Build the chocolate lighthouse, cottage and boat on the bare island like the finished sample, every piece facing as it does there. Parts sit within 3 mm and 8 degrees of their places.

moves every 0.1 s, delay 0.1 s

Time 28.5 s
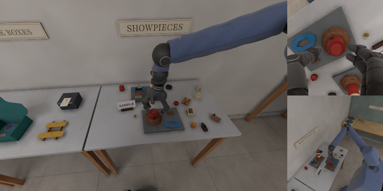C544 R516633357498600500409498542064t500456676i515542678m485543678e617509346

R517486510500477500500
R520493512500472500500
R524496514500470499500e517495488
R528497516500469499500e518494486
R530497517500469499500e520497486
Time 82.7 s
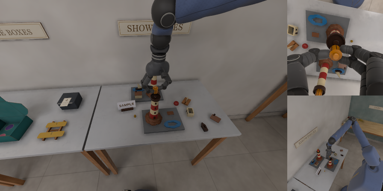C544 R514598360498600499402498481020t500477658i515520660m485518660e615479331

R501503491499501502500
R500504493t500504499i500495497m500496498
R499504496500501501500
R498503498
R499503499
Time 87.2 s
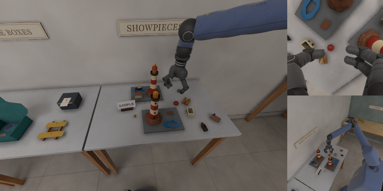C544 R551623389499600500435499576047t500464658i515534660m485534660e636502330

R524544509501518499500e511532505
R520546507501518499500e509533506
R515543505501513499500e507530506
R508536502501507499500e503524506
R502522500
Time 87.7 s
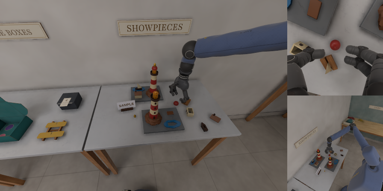C544 R561647393500600500457500590047t500464658i515534660m485534660e640517333

R500508499
hold
hold
hold
R498506499
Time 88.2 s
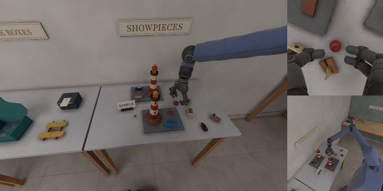C544 R561649393500600500457500591047t500464658i515534660m485534660e640519333

R498513499
R499518499
R499519498
R499516498e499511504
R499512499e499507503
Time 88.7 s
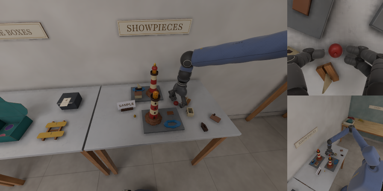C544 R561659393500600500457500590047t500464658i515534660m485534660e639524335

R499506499
hold
hold
Rt500503501i500496501m500496501
Rt500504500
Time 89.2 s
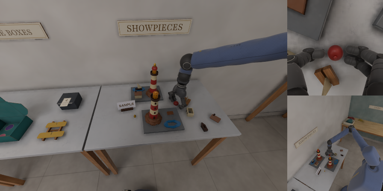C544 R561660393500600501457499590046t500465659i515534660m485534660e639525336

Ri500495500m500495500
Rt500506500i500495500m500495500
Ri500495500m500495500
Rt500504500i500496500m500495500
Rt500503500i500496500m500495500
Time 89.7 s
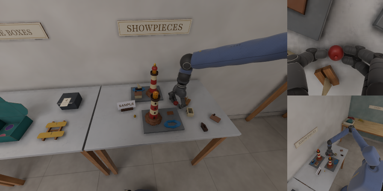C544 R561660393500600500457500590033t500471659i515527660m485527660e639525336

Rt500498500i500500501m500500501
Rt500500499i500499500m500499500
Rt500502498i500498499m500498499
R499498499t500504498
R499489499
R498477498500499500500t500505499i500496499m500496499
R493463496500496500500e499481495
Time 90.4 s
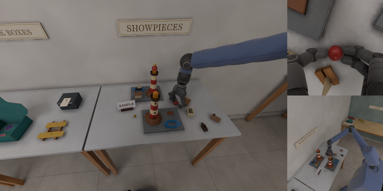C544 R561658393500600500457500590031t500472658i515526659m485525660e640523335

R488454494500493500500e497474494
R481450492500489500500i500496499m500496499e492471496
R477450490499486500500e490471497
R475452488499485500500e488473498
R473454487499485500500e489473497
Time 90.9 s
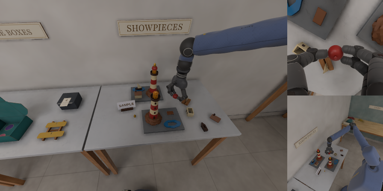C544 R554636389500600501443499582030t500472658i515525660m485525660e637510332

R471454485500485500500e486473498
R470455483500485500500e485472497
R468457482499485500500
R468458480499484500500
R467461479499484500500
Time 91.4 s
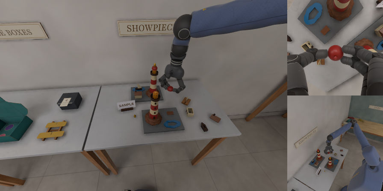C544 R539612381500600501422499563030t500472658i515525660m485525660e630494330

R467463478499483500500e480472496
R468468477499482500500e475461490
R470472477500482500500e476464489
R474479478500482500500e483478494
R479487481499482500500e489489498
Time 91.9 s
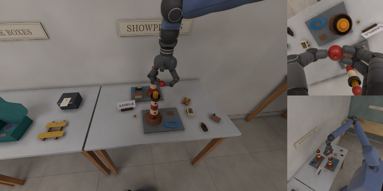C544 R521593368501600501405500531030t500472658i515525660m485525660e616473326

R484496485499484501500e492496501
R488503489499487501500
R493502493500492500500
R497500497500497500500
hold
